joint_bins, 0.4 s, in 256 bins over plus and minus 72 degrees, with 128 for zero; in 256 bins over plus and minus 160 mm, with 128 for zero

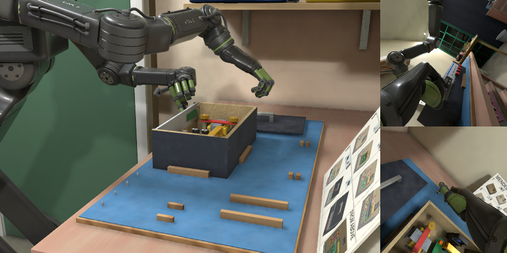R joints 71 31 -74 87 39 -80 69, 607 -152 145, 1 0 -100, 97 -24 1, 0, tips 64 95 80, 23 80 105, 5 84 111, -13 79 106, -32 68 91. L joints 31 17 -40 76 115 -65 -109, 446 -58 87, 15 -77 -62, 38 62 -68, 0, tips 21 -44 81, 17 -47 124, 6 -44 75, -10 -40 66, -22 -39 60. Torso joints 428. Base. Camera 384 -1222 390, 7 95 -29, 100 -7 -1

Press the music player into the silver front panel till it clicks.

119 125 126 117 121 141 128 0 128 128 128 128 128 128 128 128 128 128 128 128 128 128 128 125 134 123 146 113 142 120 0 128 128 128 128 128 128 128 128 128 128 128 128 128 128 128 127 128 128 128
